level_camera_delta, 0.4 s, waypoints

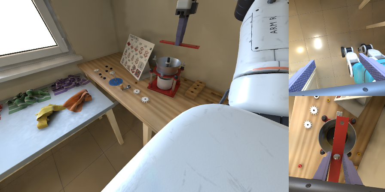R 190 148 595, 0 100 0, 56 0 83, 32. L -323 161 -146, 0 100 0, 70 0 72, 128. Base. Head -46 43. Camera 469, 0 68 73, 100 0 0

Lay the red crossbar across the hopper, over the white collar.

R500499499500500500468 L500500499500500500500 B512500500 E500500
